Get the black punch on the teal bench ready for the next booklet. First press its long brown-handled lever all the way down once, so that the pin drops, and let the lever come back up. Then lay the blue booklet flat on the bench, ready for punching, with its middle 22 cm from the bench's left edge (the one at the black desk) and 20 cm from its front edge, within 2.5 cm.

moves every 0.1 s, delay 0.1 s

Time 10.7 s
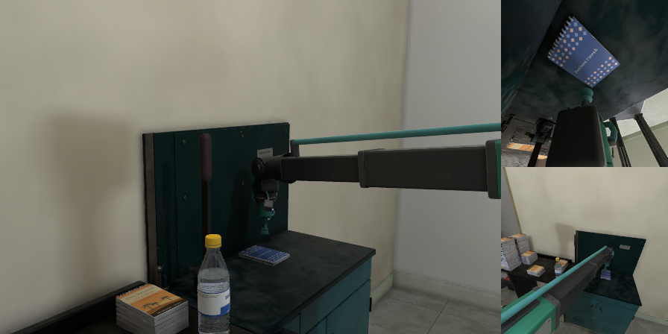C509 R510597554500600499596500529040e524545534

hold
R500500500
hold
R500501501500500500460
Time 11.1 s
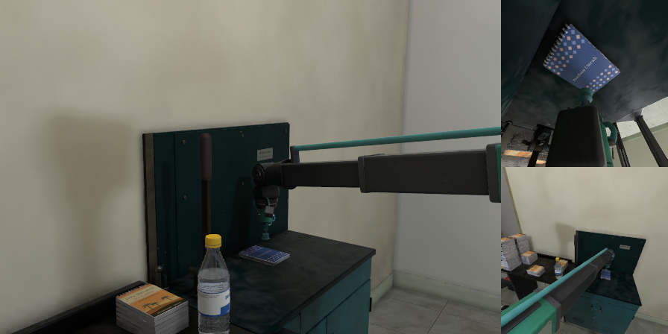C509 R510601555500600500596500529040e525548535

R499505504
R498510508
R497518510
R498524510
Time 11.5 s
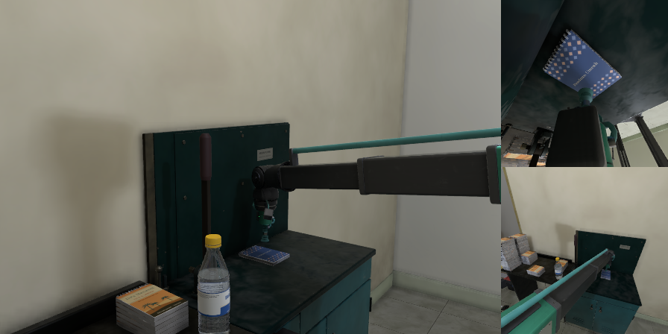C509 R510603557500600500596500529000e524550537

R499523507
R499517503
R500512500
R500509500
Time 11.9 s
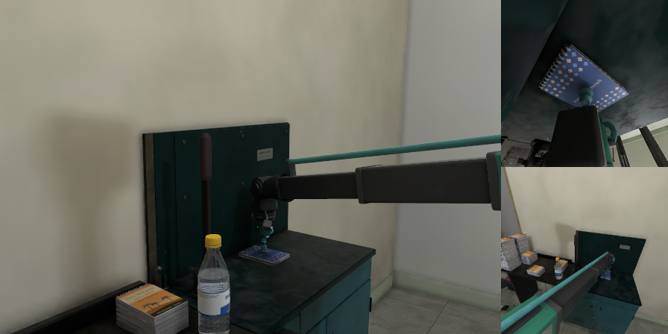C509 R509612560500600500596500529000e523558540

R500505500
hold
hold
R500497500
R500491499
